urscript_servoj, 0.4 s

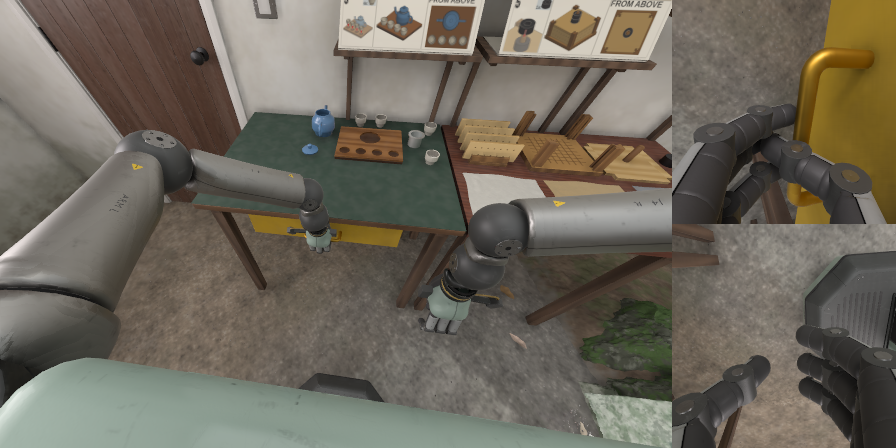R joints 100 43 -117 136 -71 -10 -1, 348 -190 803, 1 0 -100, -100 -1 -1, 20, tips 0 -20 145, 23 18 147, 0 18 146, -23 18 147. L joints 87 21 -122 88 -50 -18 -24, 592 117 688, 31 0 -95, 95 0 31, 0, tips 0 -8 138, 23 1 145, 0 -15 150, -23 2 145. Torso joints 662. Base. Camera 127 8 1383, 62 8 -78, 13 -99 0
servoj([1.7469, 0.7518, -2.0465, 2.3768, -1.2323, -0.1678, -0.0099]) # right
rq_move(215) # right
set_thumb([0.000, -0.020, 0.145]) # right
set_index([0.023, 0.018, 0.147]) # right
set_middle([0.000, 0.018, 0.146]) # right
set_ring([-0.023, 0.018, 0.147]) # right
servoj([1.5126, 0.3632, -2.1247, 1.5313, -0.8683, -0.3223, -0.4202]) # left
rq_move(255) # left
set_thumb([0.000, -0.008, 0.138]) # left
set_index([0.023, 0.001, 0.145]) # left
set_middle([0.000, -0.015, 0.150]) # left
set_ring([-0.023, 0.002, 0.145]) # left
set_torso([0.662])
set_base([0.000, 0.000, 0.0000])

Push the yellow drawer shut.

servoj([1.7463, 0.7504, -2.0463, 2.3705, -1.2315, -0.1640, -0.0145]) # right
rq_move(214) # right
set_index([0.023, 0.017, 0.147]) # right
set_middle([0.000, 0.018, 0.147]) # right
servoj([1.5076, 0.3608, -2.1221, 1.5178, -0.8673, -0.3168, -0.4298]) # left
set_thumb([0.000, -0.004, 0.141]) # left
set_index([0.023, 0.003, 0.144]) # left
set_middle([0.000, 0.002, 0.144]) # left
set_ring([-0.023, 0.004, 0.144]) # left
set_base([0.000, 0.000, 0.0002])
